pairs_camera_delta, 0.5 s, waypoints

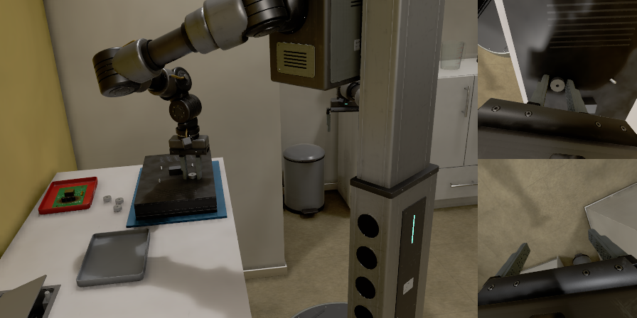R 423 -124 1906, 6 93 37, -99 1 13, 110. L -141 48 1441, 6 93 37, -99 -1 17, 32. Base. Camera 645, -6 -93 -37

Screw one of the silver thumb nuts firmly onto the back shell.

R: position x=-1 y=+0 z=+0 rotation rx=+0.2 ry=-0.5 rz=-0.2 | L: position x=+0 y=-1 z=+0 rotation rx=+1.2 ry=+20.0 rz=+7.8 grip=-16 | base forward=+0 left=+0 turn_left=+0.0
